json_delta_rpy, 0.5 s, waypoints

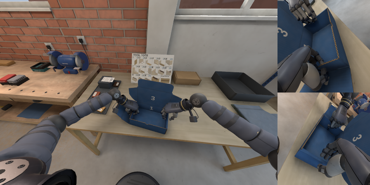R 489 -104 81, 0 0 -100, 13 99 0, 21, tips 15 29 124, 21 65 125, 4 65 125, -13 66 122, -28 68 109. L 504 133 31, 2 -1 -100, -19 98 -1, 0, tips 16 -36 106, 19 -51 108, 6 -45 63, -10 -43 56, -22 -41 51. Base. Head 11 43. Camera 129 16 616, 72 15 -68, 20 -98 0

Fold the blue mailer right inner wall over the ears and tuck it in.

{"right": {"position": {"x": -0.5, "y": -12.8, "z": -2.5}, "grip": 0.23, "thumb": {"thumb_x": 0.1, "thumb_y": -0.6, "thumb_z": 0.1}, "index": {"index_x": 0.0, "index_y": -0.1, "index_z": 0.0}, "middle": {"middle_x": 0.0, "middle_y": 0.9, "middle_z": -0.1}, "ring": {"ring_x": 0.0, "ring_y": 0.7, "ring_z": -0.2}, "little": {"little_x": 0.6, "little_y": 0.5, "little_z": 0.1}}, "left": {"position": {"x": -1.4, "y": 0.7, "z": -7.2}, "rotation": {"roll": 0.3, "pitch": 1.2, "yaw": 0.3}, "thumb": {"thumb_x": 6.1, "thumb_y": -21.2, "thumb_z": -13.7}, "index": {"index_x": 5.0, "index_y": 19.0, "index_z": -15.0}, "middle": {"middle_x": -0.1, "middle_y": 0.5, "middle_z": 0.4}, "ring": {"ring_x": -0.1, "ring_y": 0.6, "ring_z": 1.2}, "little": {"little_x": 0.8, "little_y": -0.3, "little_z": 0.2}}}
